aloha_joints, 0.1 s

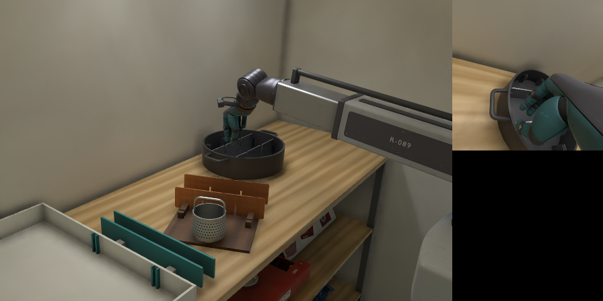R joints -2 95 160 -19 -62 33, 793 -13 136, 0 0 -100, 89 -45 0, 15, tips 15 32 122, 23 62 123, 6 62 123, -9 31 78, -18 32 70. Torso joints 584. Base. Camera -97 944 614, 64 -67 -37, -71 -70 4
[-0.036, 1.652, 0.160, -0.332, -1.090, 0.578, 0.16, 0.015, 0.032, 0.122, 0.023, 0.062, 0.123, 0.006, 0.062, 0.123, -0.009, 0.031, 0.078, -0.018, 0.032, 0.070, 0.584, 0.000, 0.000, 0.000]

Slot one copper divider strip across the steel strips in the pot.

[-0.120, 1.653, 0.143, -0.451, -1.190, 0.819, 0.16, 0.014, 0.032, 0.122, 0.023, 0.062, 0.123, 0.006, 0.062, 0.122, -0.009, 0.031, 0.077, -0.018, 0.032, 0.070, 0.584, 0.000, 0.000, 0.000]
